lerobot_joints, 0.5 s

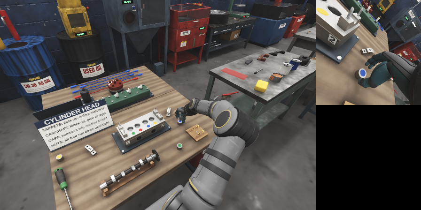R joints 78 50 41 90 -13 20 -36, 468 -344 39, 0 0 -100, 98 -18 0, 40, tips 12 13 104, 20 66 105, 6 66 105. Torso joints 535. Base. Camera 10 112 697, 64 -41 -65, -54 -84 0
{"j1.pos": 78.2, "j2.pos": 49.8, "j3.pos": 41.0, "j4.pos": 90.4, "j5.pos": -12.6, "j6.pos": 20.1, "j7.pos": -35.7, "grip.pos": 50, "thumb_x.pos": 12.4, "thumb_y.pos": 13.1, "thumb_z.pos": 104.1, "index_x.pos": 20.1, "index_y.pos": 65.6, "index_z.pos": 105.0, "middle_x.pos": 5.5, "middle_y.pos": 65.9, "middle_z.pos": 105.1, "t1.pos": 535.5, "forward.pos": 0.0, "left.pos": 0.0, "turn_left.pos": 0.0}

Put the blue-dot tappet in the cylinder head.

{"j1.pos": 77.6, "j2.pos": 51.4, "j3.pos": 40.1, "j4.pos": 90.4, "j5.pos": -13.0, "j6.pos": 18.5, "j7.pos": -36.0, "grip.pos": 49, "thumb_x.pos": 12.4, "thumb_y.pos": 14.5, "thumb_z.pos": 104.1, "index_x.pos": 20.1, "index_y.pos": 64.2, "index_z.pos": 105.0, "middle_x.pos": 5.5, "middle_y.pos": 64.5, "middle_z.pos": 105.0, "t1.pos": 535.5, "forward.pos": -0.1, "left.pos": 0.0, "turn_left.pos": 0.0}
